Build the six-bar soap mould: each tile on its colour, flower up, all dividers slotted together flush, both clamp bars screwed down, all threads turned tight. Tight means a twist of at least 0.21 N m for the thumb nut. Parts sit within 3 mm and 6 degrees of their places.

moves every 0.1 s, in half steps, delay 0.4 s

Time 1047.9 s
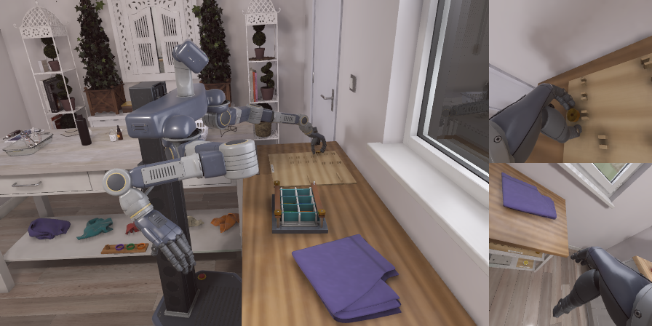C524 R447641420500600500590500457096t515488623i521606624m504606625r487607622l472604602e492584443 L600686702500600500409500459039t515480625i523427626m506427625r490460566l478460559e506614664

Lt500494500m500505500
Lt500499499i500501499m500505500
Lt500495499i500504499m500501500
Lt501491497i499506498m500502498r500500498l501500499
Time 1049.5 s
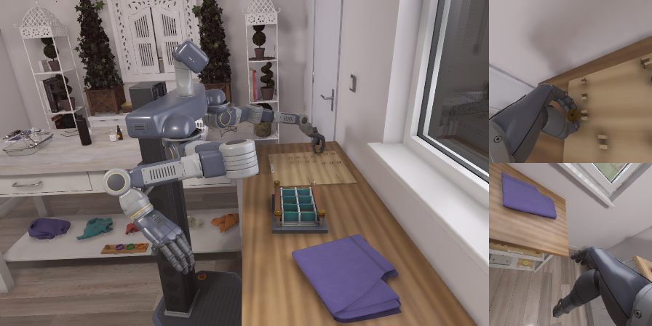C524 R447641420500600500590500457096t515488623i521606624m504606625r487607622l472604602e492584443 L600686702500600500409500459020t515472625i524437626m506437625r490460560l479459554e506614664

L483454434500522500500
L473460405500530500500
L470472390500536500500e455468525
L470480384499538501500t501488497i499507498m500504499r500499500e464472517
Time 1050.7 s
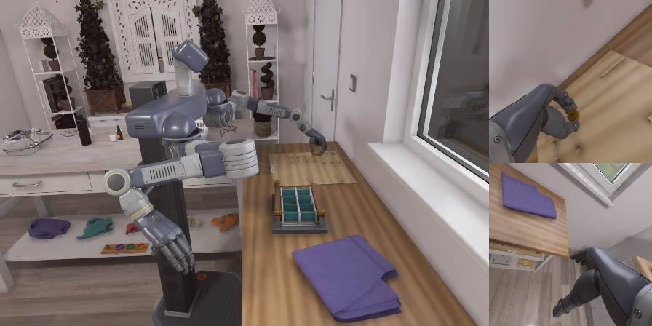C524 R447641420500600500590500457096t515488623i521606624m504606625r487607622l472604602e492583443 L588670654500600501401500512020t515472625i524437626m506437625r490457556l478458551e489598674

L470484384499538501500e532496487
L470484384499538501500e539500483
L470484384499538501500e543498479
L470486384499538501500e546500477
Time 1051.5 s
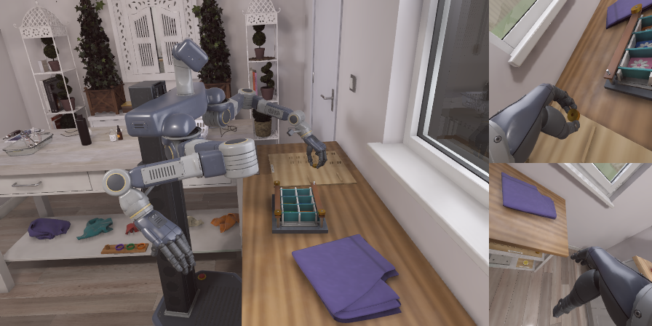C524 R447641420500600500590500457096t515488623i521606624m504606625r487607622l472604602e492583443 L575663602500600500424500565020t515472625i524437626m506437625r490457556l478458551e498595671

L486500440499520501500
L489508464500512500500
L494504484
hold
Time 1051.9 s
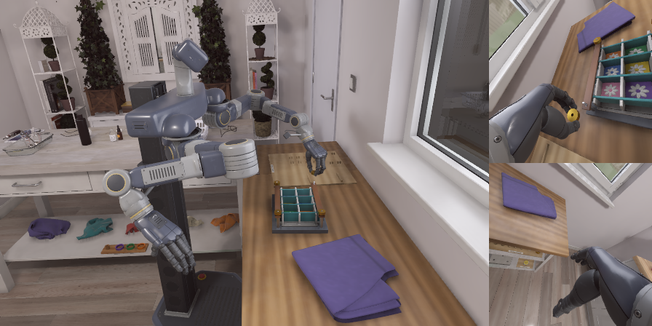C524 R447641419500600500590500457096t515488623i521606624m504606625r487607622l472604602e492583443 L570660579500600500444500583020t515472625i524437626m506437625r490457556l478458551e509596664

L499500501
hold
hold
Lt501490498
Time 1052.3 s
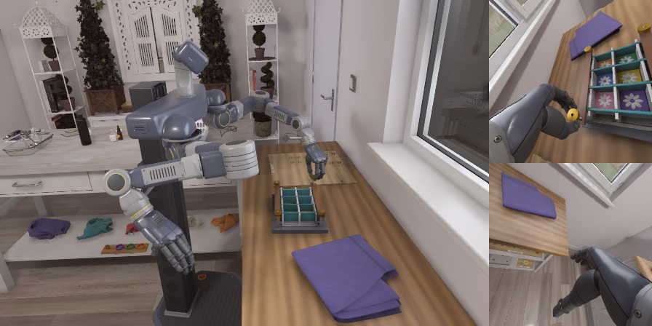C524 R447641420500600500590500457096t515488623i521606624m504606625r487607622l472604602e492584443 L568662572500600500450500587020t515472625i524437626m506437625r490457556l478458551e514597659

hold
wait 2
L497500503
hold
hold
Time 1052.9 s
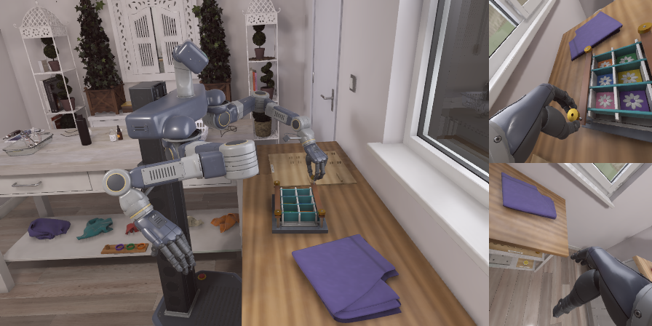C524 R447641420500600500590500457096t515488623i521606624m504606625r487607622l472604602e492584443 L568662572500600500450500587020t515472625i524437626m506437625r490457556l478458551e514597659

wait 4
L500500500
L501504501
L503508503500502500500
L501508501
L500506500
L499504501
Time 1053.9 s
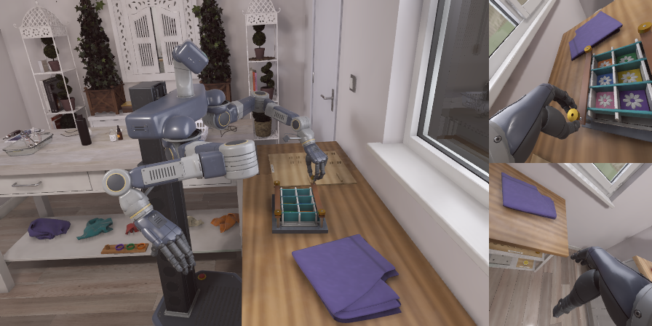C524 R447641420500600500590500457096t515488623i521606624m504606625r487607622l472604602e492584443 L568663572500600500450500587020t515472625i524437626m506437625r490457556l478458551e514597660

L499504501
L499506501
L499508501
L499512501
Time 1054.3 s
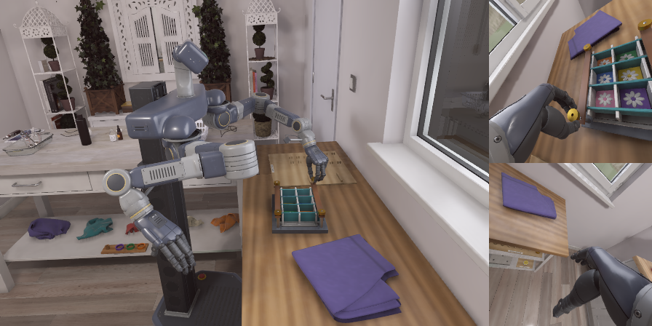C524 R447641420500600500590500457096t515488623i521606624m504606625r487607622l472604602e492584443 L569665572500600500451500587020t515472625i524437626m506437625r490457556l478458551e514599659

L499516501t502489497
L499510501t502490498
hold
L499502501t501488497i498507498
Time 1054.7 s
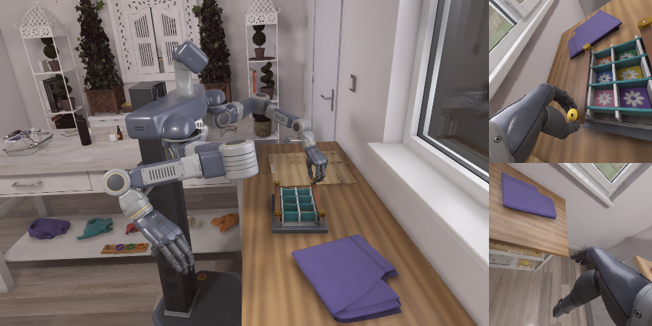C524 R446641420500600500590500457096t515488623i521606624m504606625r487607622l472604602e492584443 L568666572500600500451500587020t515472625i524437626m506437625r490457556l478458551e515600659

Lt501489497i498506498m500502499
hold
Lt502488497i499507498
Lt502486497i499508498m500503499
hold
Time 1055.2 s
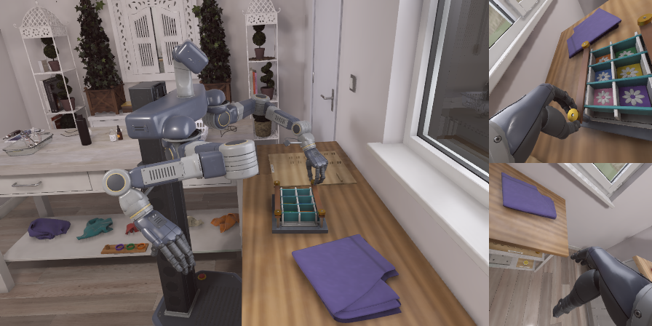C524 R447641420500600500590500457096t515488623i521606624m504606625r487607622l472604602e492584443 L568668572500600500451500587020t516472625i524437626m506438625r490457556l478458551e515601659

hold
hold
L499500501
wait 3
L499500501496520498500
L499502501492542497500
L501502501494566497500e508578479
L500502500499586499500t500487496
L500502500500596500500
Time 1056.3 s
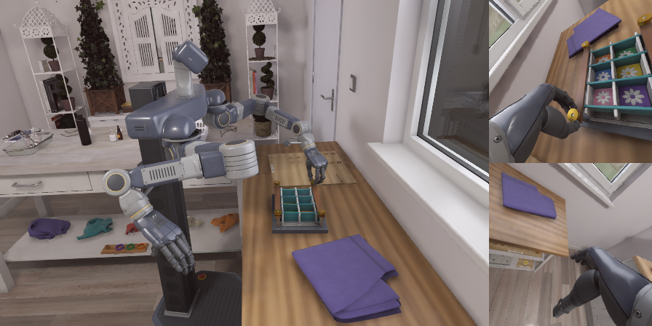C524 R447641420500600500590500457096t515488623i521606624m504606625r487607622l472604602e492584443 L568668572500600500453500588020t516472625i524437626m506438625r490457556l478458551e515601659

L500502500500600500500t499489497e563504424
L499502499500602500500t499487497i498510497m500504499
L497502500501602499500t499484495i498512496m500505498e566472403
L499502501501602499500t499483495
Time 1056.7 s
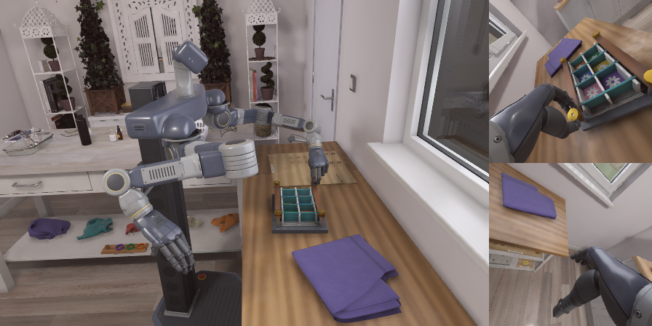C524 R447641420500600500590500457096t515488623i521606624m504606625r487607622l472604602e492584443 L569668572500600496514504599019t517471625i524436626m506438625r490457556l478458551e520616651

L499500501503602500500e549474388
L499500501503602500500m499506498
L499500501500596500500e527480402
L499500501500562500500
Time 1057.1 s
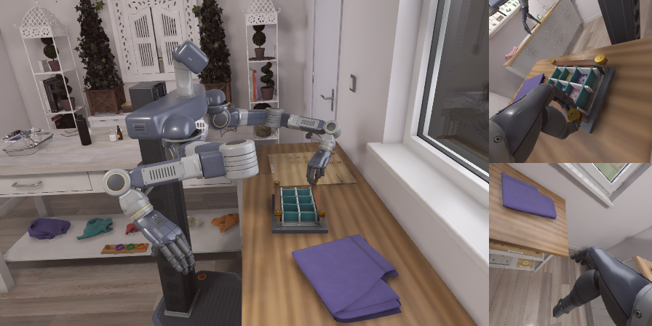C524 R447641420500600500590500457096t515488623i521606624m504606625r487607622l472604602e492584443 L568668572498600497573504569019t516471624i524436626m507438625r490457556l478458551e530613637

L499500501501524499500
hold
hold
L500500503503488500500t500486496i498510497m500505498
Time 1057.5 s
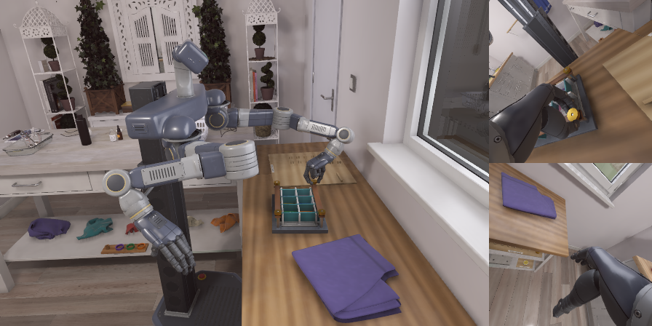C524 R447641419500600500590500457096t515488623i521606624m504606625r487607622l472604602e492584443 L568668572496600499600504504019t516471624i524436626m506438625r490457556l478458551e538608616

L500500503501472501500t500495499i499504499m500502499
L500502503500440500500t500501500i500499500m500499500e488512549
L497502503499408499500t501502500i500498500m500499500
L498500504499394499500t501503500i500497500m500497500e464520609
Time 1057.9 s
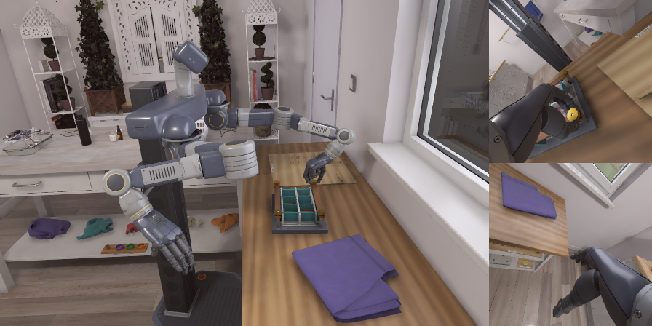C524 R447641419500600500590500457096t515488623i521606624m504606625r487607622l472604602e492584443 L568668572496600500600504503019t515471624i524436626m506437625r490457556l478458551e538607614

L498498504499392499500t501504500i500496500m500496500
L497498503499392499500i500494500m500495500r500501502l500500502e441518608
L496498501497392500500i499496499r500502506l501502505
L496498501497394500500i499498499r500502504l500501503e434500587
